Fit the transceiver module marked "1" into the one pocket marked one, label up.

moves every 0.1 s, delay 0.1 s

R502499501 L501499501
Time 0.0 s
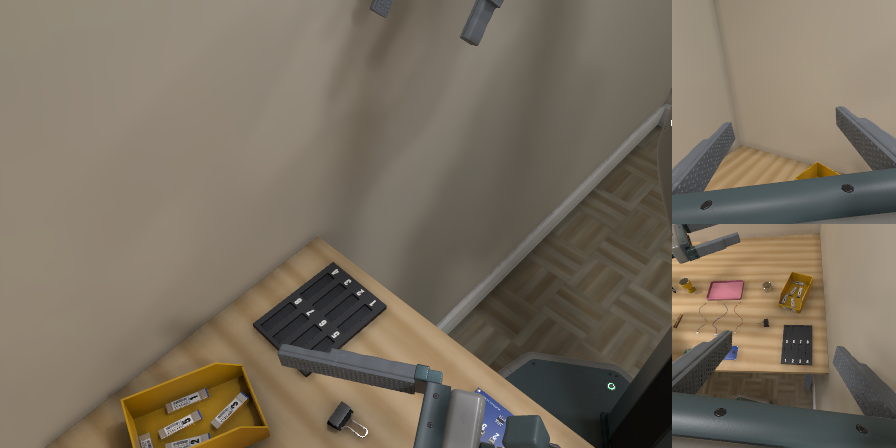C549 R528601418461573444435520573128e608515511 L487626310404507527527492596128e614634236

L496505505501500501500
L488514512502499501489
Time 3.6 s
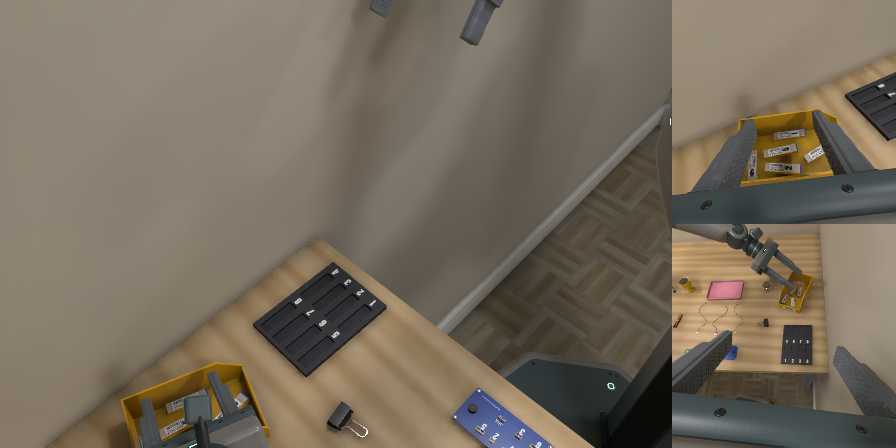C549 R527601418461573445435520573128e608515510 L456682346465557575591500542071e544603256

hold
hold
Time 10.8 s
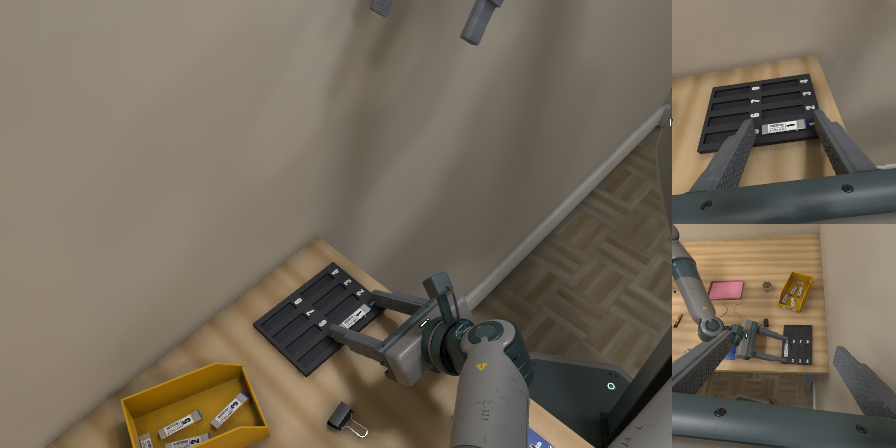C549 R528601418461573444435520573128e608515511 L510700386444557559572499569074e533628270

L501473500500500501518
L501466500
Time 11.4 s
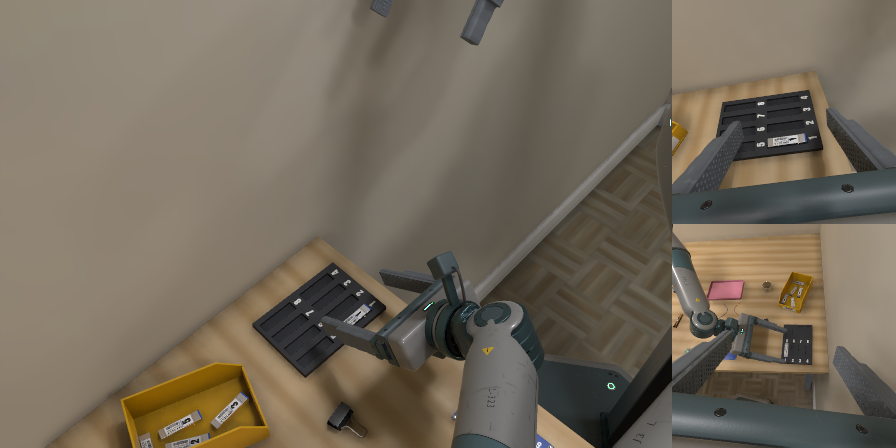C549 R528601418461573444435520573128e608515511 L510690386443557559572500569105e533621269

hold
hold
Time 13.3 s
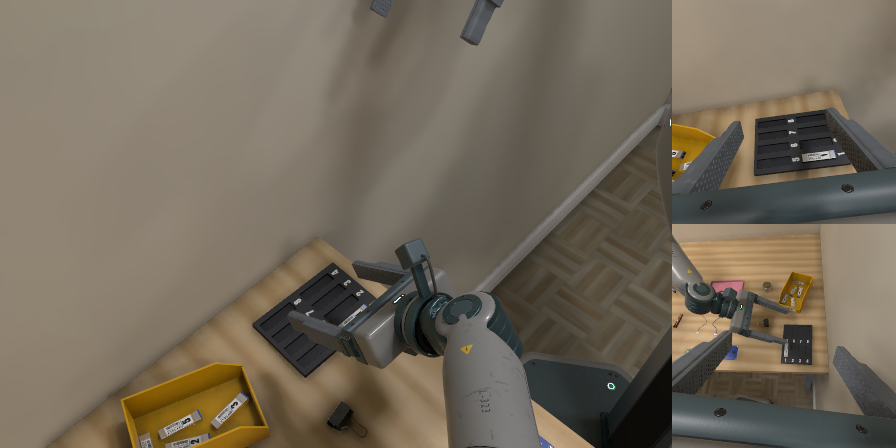C549 R528601418461573444435520573128e608515511 L500677379443558559572500569105e540607260

hold
hold
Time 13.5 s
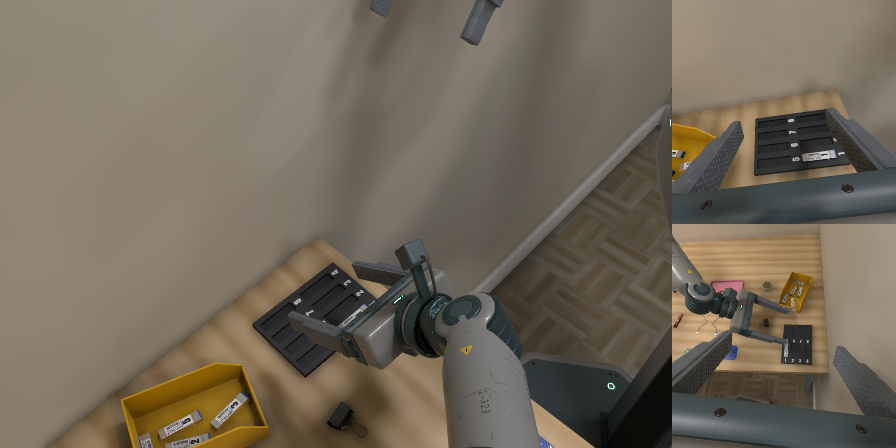C549 R528601418461573444435520573128e608515511 L500677379443558559572500569105e540607260

hold
hold
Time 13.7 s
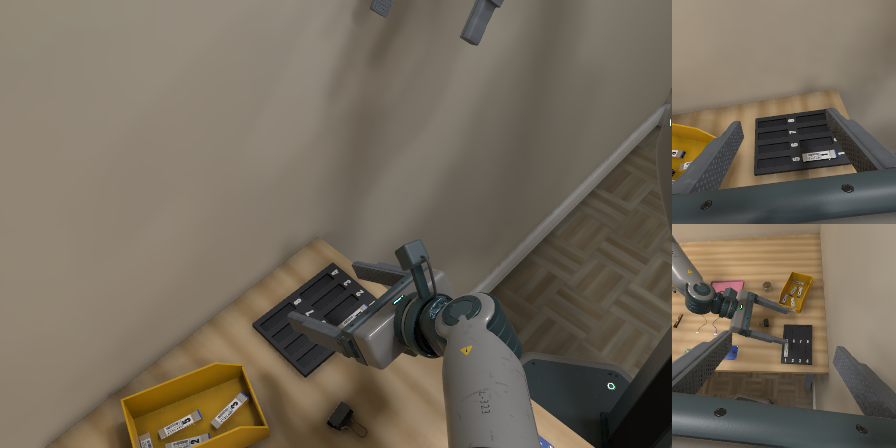C549 R528601418461573444435520573128e608515511 L500677379443558559572500569105e540607260

hold
hold
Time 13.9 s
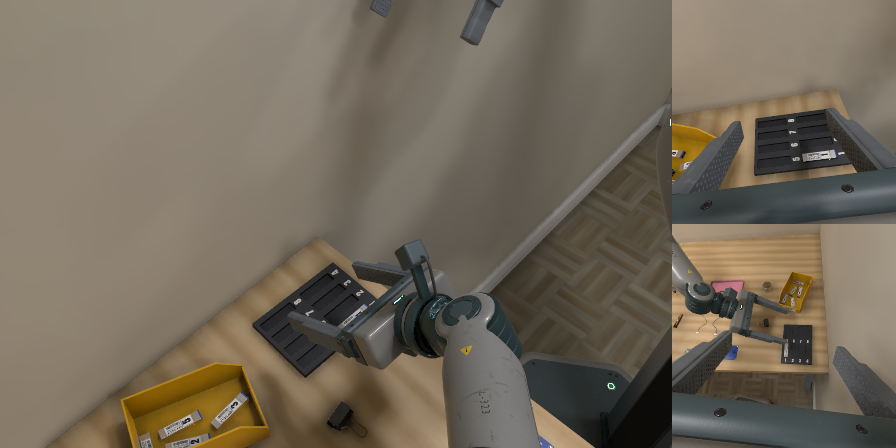C549 R528601418461573444435520573128e608515511 L500677379443558559572500569105e540607260

hold
hold
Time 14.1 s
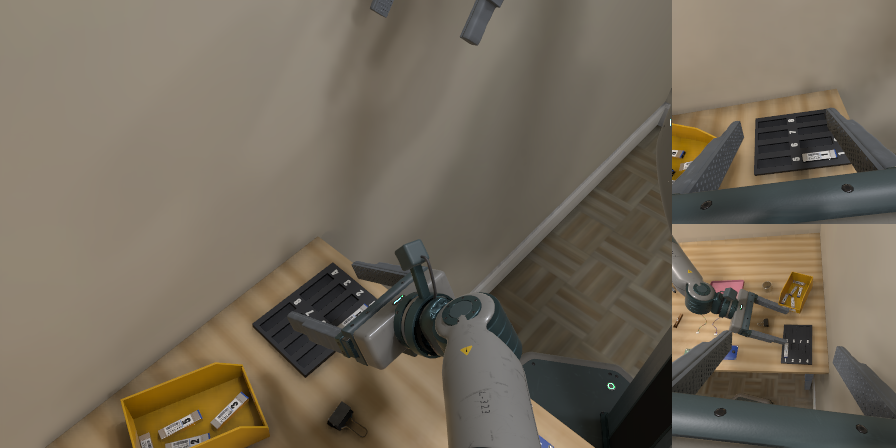C549 R528601418461573444435520573128e608515511 L500677379443558559572500569105e540607260

done
